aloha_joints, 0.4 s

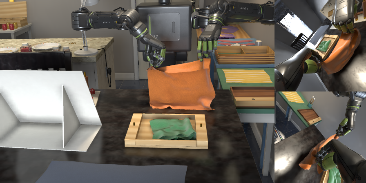R joints 99 29 -90 91 118 -64 -47, 465 -6 1079, 12 0 -99, -22 98 -2, 0, tips 17 35 123, 24 46 124, 5 40 121, -10 43 56, -22 42 51. L joints 102 63 -85 123 74 -66 39, 468 195 1111, 13 0 -99, -90 42 -12, 0, tips 17 -56 119, 24 -65 125, 4 -33 117, -10 -43 56, -22 -42 51. Torso joints 449. Base. Camera 1834 127 1482, -92 -15 -35, -14 99 -4
[1.772, 1.107, -1.486, 2.151, 1.288, -1.156, 0.677, 0.00, 0.017, -0.056, 0.119, 0.024, -0.065, 0.125, 0.004, -0.033, 0.117, -0.010, -0.043, 0.056, -0.022, -0.042, 0.051, 1.732, 0.510, -1.568, 1.593, 2.059, -1.111, -0.815, 0.00, 0.017, 0.035, 0.123, 0.024, 0.046, 0.124, 0.005, 0.040, 0.121, -0.010, 0.043, 0.056, -0.022, 0.042, 0.051, 0.449, 0.000, 0.000, 0.000]

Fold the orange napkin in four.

[1.719, 1.231, -1.509, 2.318, 1.338, -1.103, 0.607, 0.00, 0.019, -0.074, 0.108, 0.021, -0.050, 0.120, 0.004, -0.032, 0.116, -0.010, -0.042, 0.056, -0.021, -0.041, 0.051, 1.697, 0.585, -1.625, 1.822, 2.011, -1.001, -0.681, 0.00, 0.019, 0.062, 0.110, 0.018, 0.031, 0.117, 0.004, 0.031, 0.115, -0.011, 0.042, 0.056, -0.021, 0.041, 0.051, 0.448, 0.000, 0.000, 0.000]
